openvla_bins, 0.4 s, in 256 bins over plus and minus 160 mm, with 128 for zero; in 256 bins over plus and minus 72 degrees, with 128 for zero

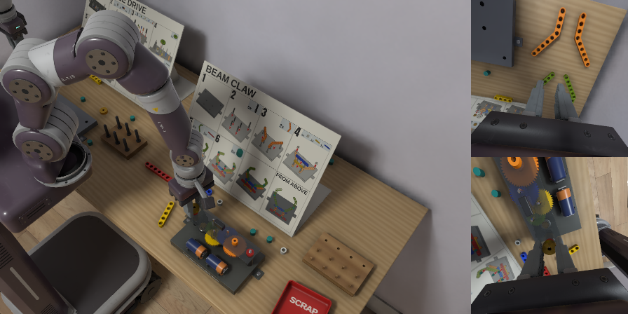R -101 123 1099, 0 64 77, -76 50 -41, 24. L -676 -335 1417, 0 63 77, -78 -49 40, 23. Base. Camera 1029, 0 -63 -78

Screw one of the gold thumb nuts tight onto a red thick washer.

128 128 128 128 182 194 0 128 128 128 128 128 128 63 128 128 128
